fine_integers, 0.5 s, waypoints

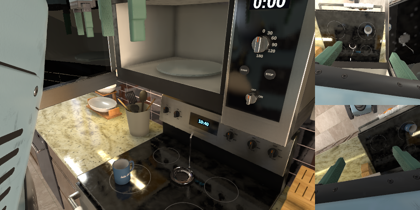R 287 53 729, 0 0 -100, 0 100 0, 110. L 335 478 705, 0 0 -100, 0 100 0, 110. Camera 147 -283 749, 48 78 -39, 85 -53 -2
28705,5318,72934,-1,-31414,-8,11000,33477,47843,70508,-5,31414,0,11000

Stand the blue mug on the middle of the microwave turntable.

28705,5318,72934,-1,-31414,-8,11000,33733,47660,68836,1264,31388,443,11000
